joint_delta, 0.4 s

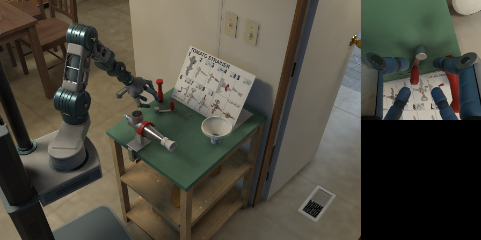R joints -51 20 23 131 26 0 -3, 578 202 878, 56 -18 -81, 76 50 41, 61, tips 0 -40 157, 40 0 157, 0 40 157, -40 0 157. Torso joints 587. Base. Camera -181 -1088 2031, 45 61 -66, 81 -59 0

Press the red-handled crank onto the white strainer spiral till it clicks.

R523495567465492465499499i500500500m500500500r500500500 B500500500
